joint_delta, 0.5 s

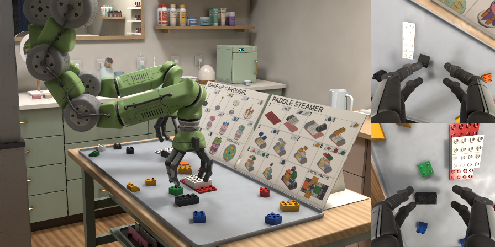R joints 29 -29 49 87 130 136 104, 358 -347 889, 0 1 -100, 100 -6 0, 77, tips 18 -47 146, 18 47 147, -18 46 146, -18 -46 146. L joints -18 0 44 59 133 130 -95, 508 58 901, 0 -1 -100, 42 -91 0, 43, tips 18 29 147, 18 -30 146, -18 -30 147, -18 30 147. Torso joints 794. Base. Camera -305 -1506 1348, 48 85 -21, 87 -49 0

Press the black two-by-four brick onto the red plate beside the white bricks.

R593516488481515471436499t500500500i500500500m500500500r500500500 L500500500500500500500501i500500500m500500500r500500500 B500500500
